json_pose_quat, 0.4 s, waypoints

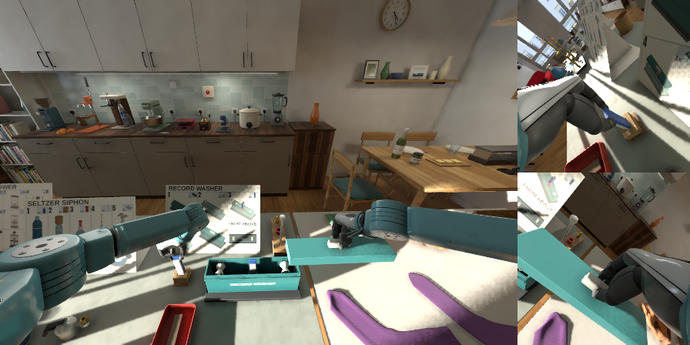R 509 -273 225, 0 0 -100, 100 0 0, 11, tips 16 33 124, 22 58 126, 4 59 126. L 543 279 125, 0 0 -100, 1 -100 0, 9, tips 15 -29 124, 15 -63 126, 6 -43 69. Base. Camera 141 -3 685, 87 -3 -48, -3 -100 0
{"right": {"position": [0.509, -0.273, 0.225], "rotation": [0.000, -0.707, -0.707, 0.000], "gripper": 0.011, "thumb": [0.016, 0.033, 0.124], "index": [0.022, 0.058, 0.126], "middle": [0.004, 0.059, 0.126]}, "left": {"position": [0.543, 0.279, 0.125], "rotation": [0.001, 1.000, 0.005, 0.000], "gripper": 0.009, "thumb": [0.015, -0.029, 0.124], "index": [0.015, -0.063, 0.126], "middle": [0.006, -0.043, 0.069]}, "base": [0.000, 0.000, 0.000]}

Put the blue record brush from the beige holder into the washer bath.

{"right": {"position": [0.509, -0.272, 0.226], "gripper": 0.000, "thumb": [0.018, 0.048, 0.119], "index": [0.020, 0.048, 0.121], "middle": [0.004, 0.054, 0.123]}, "left": {"position": [0.539, 0.258, 0.186], "rotation": [0.001, 0.994, -0.113, 0.001], "gripper": 0.000, "thumb": [0.016, -0.046, 0.119], "index": [0.018, -0.046, 0.120], "middle": [0.006, -0.044, 0.065]}}
